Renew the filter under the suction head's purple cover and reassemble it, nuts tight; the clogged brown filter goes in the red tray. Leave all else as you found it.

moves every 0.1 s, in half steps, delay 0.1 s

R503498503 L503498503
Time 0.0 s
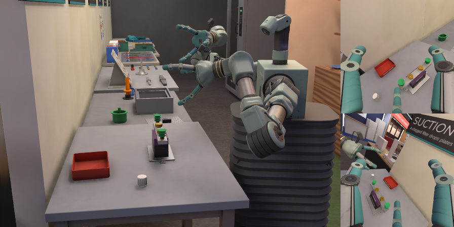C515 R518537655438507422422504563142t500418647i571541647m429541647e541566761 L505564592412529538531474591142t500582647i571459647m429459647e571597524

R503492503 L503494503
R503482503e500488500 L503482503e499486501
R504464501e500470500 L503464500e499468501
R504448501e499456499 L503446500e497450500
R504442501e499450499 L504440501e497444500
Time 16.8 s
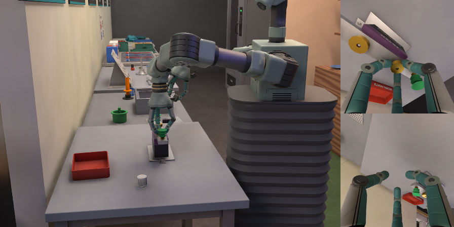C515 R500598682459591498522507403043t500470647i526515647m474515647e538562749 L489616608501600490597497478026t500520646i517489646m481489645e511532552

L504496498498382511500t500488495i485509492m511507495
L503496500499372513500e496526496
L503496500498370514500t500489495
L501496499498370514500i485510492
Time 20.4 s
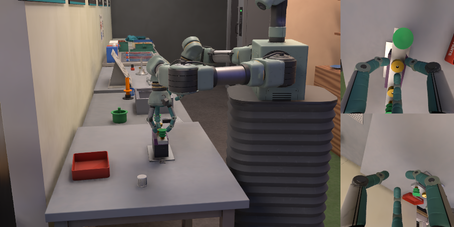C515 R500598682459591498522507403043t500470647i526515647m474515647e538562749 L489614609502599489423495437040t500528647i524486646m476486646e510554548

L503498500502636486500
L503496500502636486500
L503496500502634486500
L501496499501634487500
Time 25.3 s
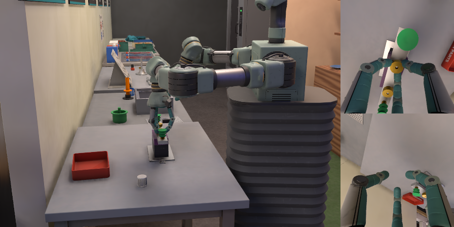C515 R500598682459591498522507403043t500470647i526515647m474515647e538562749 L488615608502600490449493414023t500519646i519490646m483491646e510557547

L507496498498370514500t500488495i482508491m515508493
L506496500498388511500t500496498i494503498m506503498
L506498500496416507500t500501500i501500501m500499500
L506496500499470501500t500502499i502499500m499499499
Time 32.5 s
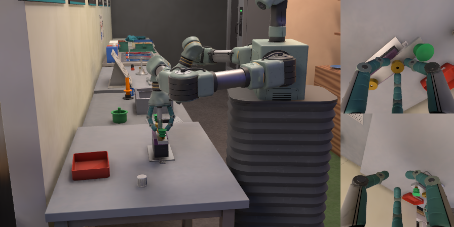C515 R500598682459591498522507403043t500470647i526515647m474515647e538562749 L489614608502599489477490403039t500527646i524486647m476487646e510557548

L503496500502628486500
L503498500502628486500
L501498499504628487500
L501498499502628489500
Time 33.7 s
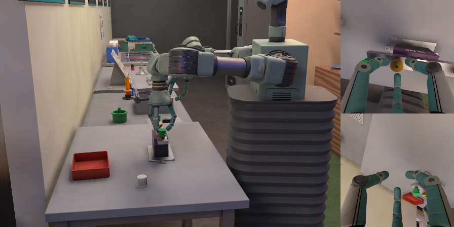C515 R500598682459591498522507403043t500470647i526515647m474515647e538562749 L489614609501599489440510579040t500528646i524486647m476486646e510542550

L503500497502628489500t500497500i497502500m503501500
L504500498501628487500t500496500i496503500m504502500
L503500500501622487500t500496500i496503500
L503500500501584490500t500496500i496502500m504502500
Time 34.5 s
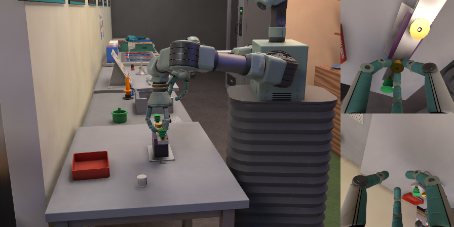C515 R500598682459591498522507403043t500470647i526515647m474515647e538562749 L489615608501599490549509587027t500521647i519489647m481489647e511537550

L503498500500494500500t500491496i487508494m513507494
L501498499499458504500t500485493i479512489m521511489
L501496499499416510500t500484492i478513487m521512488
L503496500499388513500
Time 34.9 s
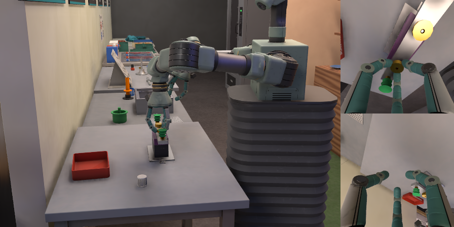C515 R500598682459591498522507403043t500470647i526515647m474515647e538562749 L489615608501599489529510595024t500520646i517490646m483490646e511538550

L503496500499378513500i479512488
L503496500499376513500
L501496499498374514500m519512489
L501496499498374514500
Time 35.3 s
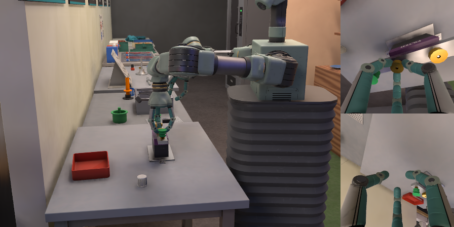C515 R500598682459591498522507403043t500470647i526515647m474515647e538562749 L489615608501599490465510593024t500520646i518490647m483489645e511541549

L501496499498374514500
L501496499499374513500
L501496499498374514500
L503496497498374514500i478511486m517512490
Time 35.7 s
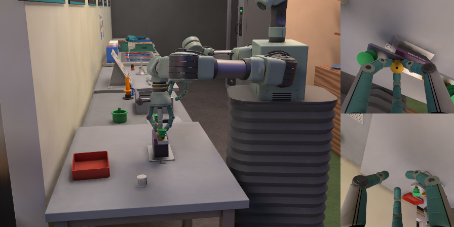C515 R500598682459591498522507403043t500470647i526515647m474515647e538562749 L489615609501599490406505533024t500520646i518490647m484489645e510546548

L503496497496374513500
L503496497498374511500
L503496497498374514500
L503496497498374514500e497538500
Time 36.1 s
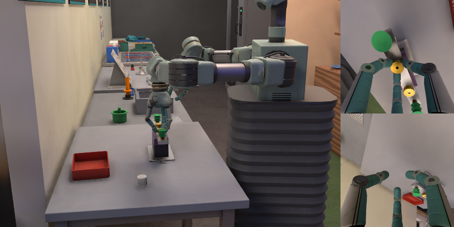C515 R500598682459591498522507403043t500470647i526515647m474515647e538562749 L489615609502599490406499467024t500520646i517490646m484490645e510550548

L503496497498376514500
L503496497496376513500
L503496497498374511500i480511488m517511491
L503496497501374511500
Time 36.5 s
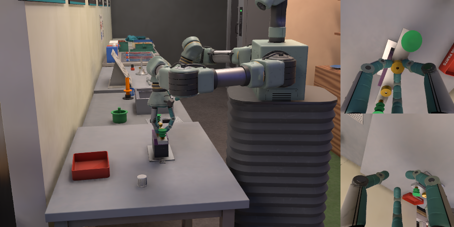C515 R500598682459591498522507403043t500470647i526515647m474515647e538562749 L489615608501600490455492411024t500520646i516490646m483490645e510556547

L504496496506378511500
L504496496509396508500
L504498496512420505500t500484492i482513489m519511490
L504494496510452504500
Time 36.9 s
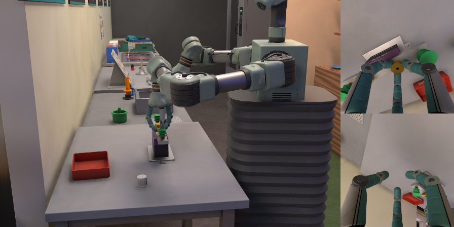C515 R500598682459591498522507403043t500470647i526515647m474515647e538562749 L489615608501600496529496404024t500520646i515489646m482491646e512565545

L504492496509478502500
hold
L504494498503500500500
Li482514489
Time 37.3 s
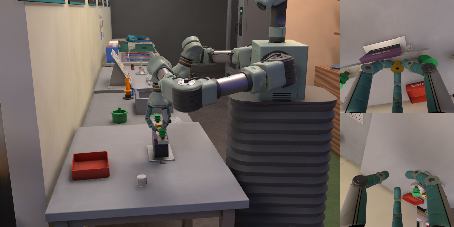C515 R500598682459591498522507403043t500470647i526515647m474515647e538562749 L489614608500600500539500408024t500520646i516489646m482490646e513567543

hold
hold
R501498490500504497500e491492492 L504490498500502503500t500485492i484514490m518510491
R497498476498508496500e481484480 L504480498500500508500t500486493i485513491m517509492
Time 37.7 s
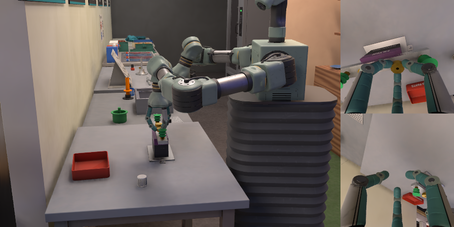C515 R500598682460591498522507403043t500470647i526515647m474515647e538561749 L489614608500600500538500408024t500520646i516489646m482490646e513566543

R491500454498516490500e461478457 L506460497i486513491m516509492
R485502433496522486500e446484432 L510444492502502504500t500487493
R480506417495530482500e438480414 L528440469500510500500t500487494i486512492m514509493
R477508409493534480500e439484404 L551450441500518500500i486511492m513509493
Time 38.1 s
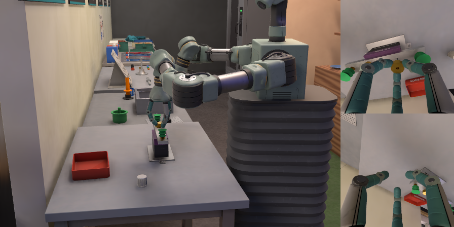C515 R497599672467594500510504401043t500470647i526515647m474515647e529558739 L490606607497600501537502407024t500521646i517491646m483490646e513562540

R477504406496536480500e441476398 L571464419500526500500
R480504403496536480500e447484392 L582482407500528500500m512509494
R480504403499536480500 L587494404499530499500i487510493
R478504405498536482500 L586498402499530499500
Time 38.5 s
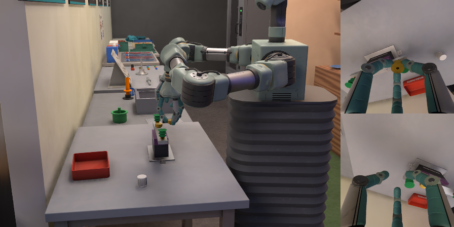C515 R493600655480598504488502401043t500470647i526515647m474515647e520554720 L503602591496600501521502402024t500521646i517491646m483490646e523559524

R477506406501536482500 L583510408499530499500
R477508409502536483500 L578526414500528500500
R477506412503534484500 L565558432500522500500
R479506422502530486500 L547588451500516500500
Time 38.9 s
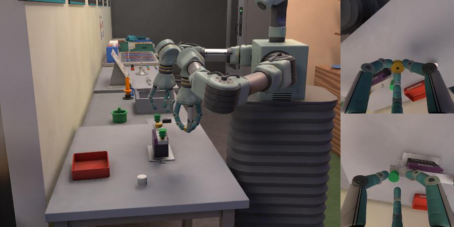C515 R489602640491599508469505405043t500470647i526515647m474515647e515554704 L515605577496600502506502400024t500521646i517490646m483490646e535559512

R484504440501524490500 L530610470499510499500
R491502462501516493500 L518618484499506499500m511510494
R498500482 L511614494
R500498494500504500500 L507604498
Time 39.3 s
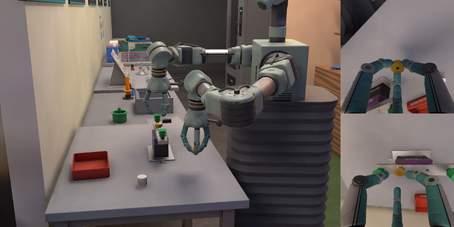C515 R487603630499599511456509411043t500470647i526515647m474515647e514554689 L520625571497600502500502400024t500521646i517490646m483490646e545567505

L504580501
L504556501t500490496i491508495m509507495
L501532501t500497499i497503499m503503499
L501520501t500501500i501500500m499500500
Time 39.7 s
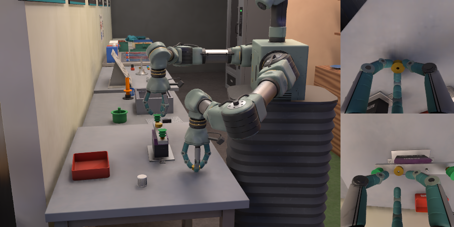C515 R486603629499599511455509411043t500470647i526515647m474515647e514553688 L521639571497600502499502400024t500521646i517490646m483490646e548575505

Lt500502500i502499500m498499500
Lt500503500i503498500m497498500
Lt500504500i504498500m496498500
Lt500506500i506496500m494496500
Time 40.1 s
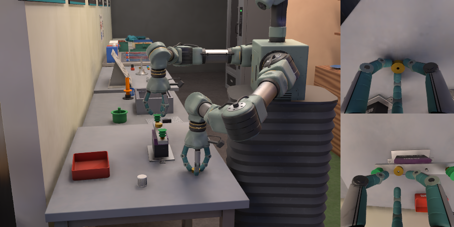C515 R486603629499599511455509411043t500470647i526515647m474515647e514553687 L521641571497600502500502400031t500524647i519489646m480489646e548576505

Lt500504500i505497500
Li504498500
hold
R504496504
R504494504 L502496504
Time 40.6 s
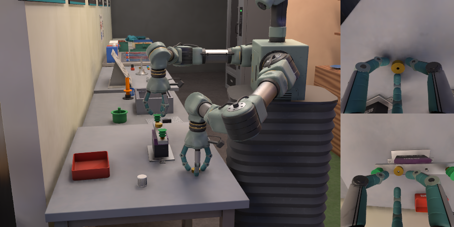C515 R486603629499599511455509411043t500470647i526515647m474515647e514554688 L521641571497600502499502400042t500529647i525486646m475486646e548576505

R504494504
hold
hold
R503502503500508500500 L503486503t500504500i503498500m497498500
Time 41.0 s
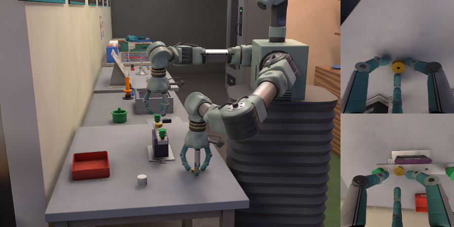C515 R487602629499599511455509411043t500470647i526515647m474515647e514553688 L521641571497600502500502400043t500529647i525486646m475485646e548577505

R503506503499518501500 L503472503t500506500i505497500m495497500
R503512500499528504500 L501444501
R501516501499534504500 L501420501
R501526501499536504500 L499396499
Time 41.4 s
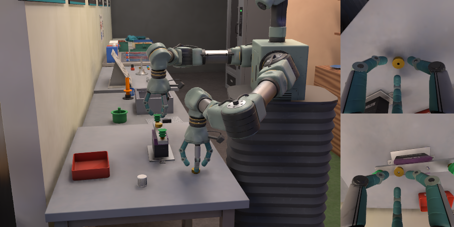C515 R487604629499599510443508418043t500470647i526515647m474515647e514556688 L520633571497600502500502400053t500535647i530483646m470483646e547573505

R501536501500534503500 L496384499500500503500
R503544503500522503500 L488378495499498504500
R504546501t500504500i496498500m504498500 L478380491498498509500
R503538503t500505500i496497500m504497500 L462388482497494516500
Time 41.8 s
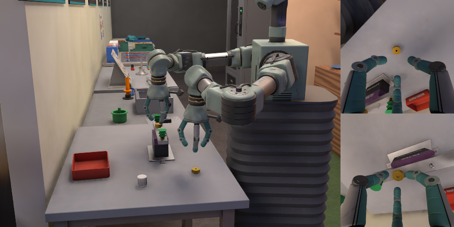C515 R487611629499599511431507428043t500470647i526515647m474515647e514561688 L519615570495600501500501400054t500535647i530483646m470483646e546566504

R501526501t500505500i496497500m504497500 L445402474495492523500
R501512501t500505500i495497500m505497500 L426428465492490530500
Rt500505500i495497500m505497500 L413456462490490534500
Rt500505500i495497500m505497500 L412478460492490536500
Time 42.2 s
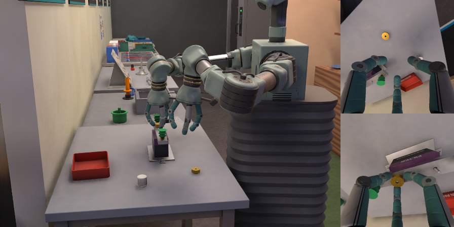C515 R486616629499599511431507428029t500478647i519511647m480511647e514565688 L505599564478597497506498400054t500535647i530483646m470483646e546556503

Rt500505500i495497500m501500500 L417488463493490534500
Rt500501499i499499499m502499499 L439492472494492527500
Rt500506497i493496496m509495496 L461494481497494519500e506498497
R503498503t500510495i487493493m515491492 L481496491
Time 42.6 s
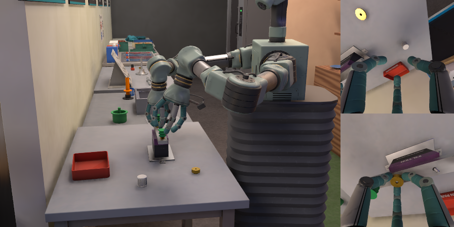C515 R486616629499599511431507428026t500479647i517510647m481511647e514565688 L493598558462592492511496401054t500535647i530483646m470483646e547557502

Ri488494494m514492493
hold
hold
R503496503500454494500t500510496i487493494m515491493
R503496503501408490500t500511495i486493493m516490492
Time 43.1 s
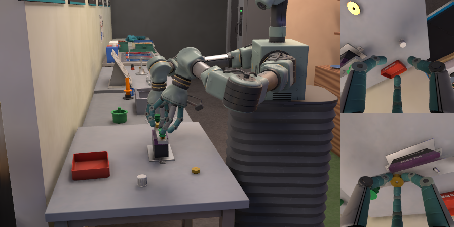C515 R487616629499599510432507427024t500480646i517509646m481511647e514565688 L491597557461592492512496401054t500535647i530483646m470483646e548556502

R503496503501376487500t500512495i486492493m517491492
R501496501501368487500
R501496501502366486500e498470496
R503496500502364486500
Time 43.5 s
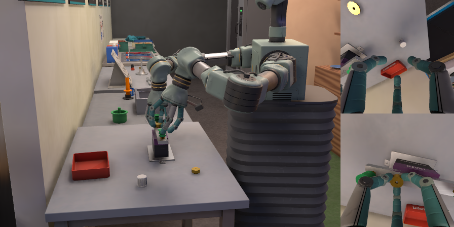C515 R486616629499599510498510401024t500480646i517509646m482510646e514559689 L491597557461592492512496401054t500535647i530483646m470483646e548556502

R503496500502364486500
R503496500501366484500
R504496501501366484500t500515493i482493490m517490491
R504496501502366486500t500516492i480491488m519489490
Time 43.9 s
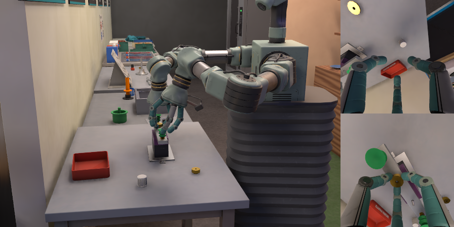C515 R486616629499599510572508431024t500480647i518508647m483510646e514553689 L491597557461592492512496401054t500535647i530483646m470483646e548557502

R506496500502364486500t500518491i477490486m520488488
R506496500502364486500i478490487e501478490
R506496500502364486500m520488489
R506496500502364486500t500517492i477490487
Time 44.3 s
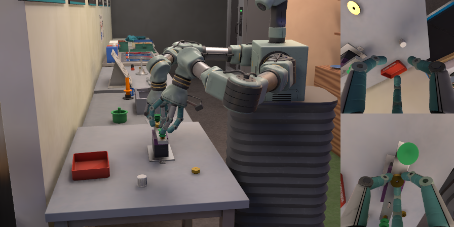C515 R486616629499599510600501507023t500480646i517508647m483510646e514548688 L491597557461592492512496401054t500535647i530483646m470483646e548556502

R506496500502364486500
R507496501503366484500
R507496501503366484500
R507496501503366484500i476490485m519486488
